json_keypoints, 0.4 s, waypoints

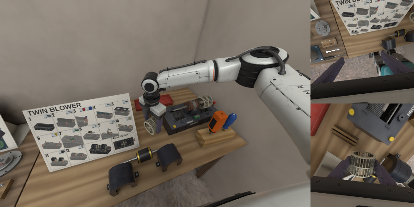R 476 -90 110, 0 0 -100, -87 -49 0, 79. L 329 320 388, 0 0 -100, 0 -100 0, 128. Base. Camera 151 -21 562, 72 -19 -67, -25 -97 0
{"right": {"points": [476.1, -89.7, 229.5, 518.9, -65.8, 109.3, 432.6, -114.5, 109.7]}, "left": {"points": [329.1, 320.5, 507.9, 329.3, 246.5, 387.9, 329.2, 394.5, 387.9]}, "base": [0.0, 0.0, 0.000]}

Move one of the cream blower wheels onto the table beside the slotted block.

{"right": {"points": [471.1, -79.7, 170.8, 509.2, -56.5, 50.8, 433.2, -103.5, 50.9]}, "left": {"points": [329.1, 320.3, 508.0, 329.3, 246.3, 388.0, 329.1, 394.3, 387.9]}}
